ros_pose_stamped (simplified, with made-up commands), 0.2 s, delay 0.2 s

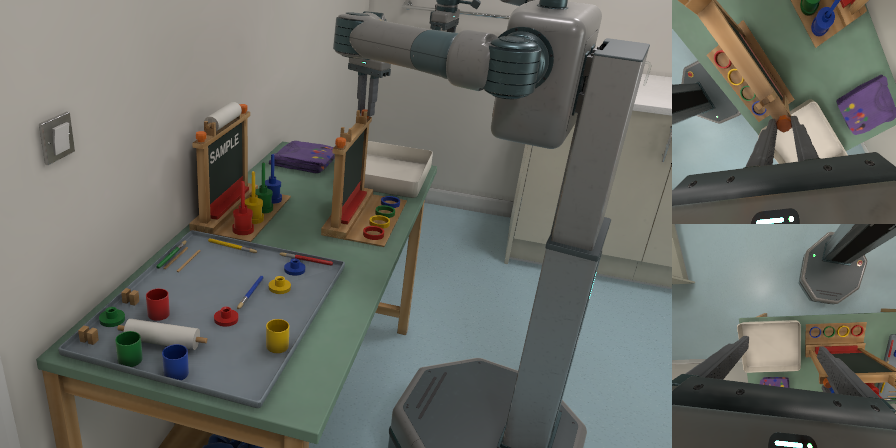R 424 -385 1190, 0 0 -100, 0 100 0, 128. L 584 -210 1058, 0 -1 -100, 97 -25 0, 28. Base. Camera -208 1606 1671, 38 -80 -46, -89 -46 6
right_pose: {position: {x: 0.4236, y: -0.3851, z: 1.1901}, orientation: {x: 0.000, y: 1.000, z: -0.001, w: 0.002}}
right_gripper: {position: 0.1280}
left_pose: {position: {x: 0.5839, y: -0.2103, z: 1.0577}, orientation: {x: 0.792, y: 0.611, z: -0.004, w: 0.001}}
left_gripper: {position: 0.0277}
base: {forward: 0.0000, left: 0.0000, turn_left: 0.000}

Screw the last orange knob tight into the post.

right_pose: {position: {x: 0.4233, y: -0.3851, z: 1.1895}, orientation: {x: 0.000, y: 1.000, z: -0.002, w: 0.003}}
left_pose: {position: {x: 0.5837, y: -0.2103, z: 1.0577}, orientation: {x: 0.991, y: 0.132, z: -0.004, w: -0.001}}
left_gripper: {position: 0.0008}
base: {forward: 0.0001, left: -0.0002, turn_left: 0.000}
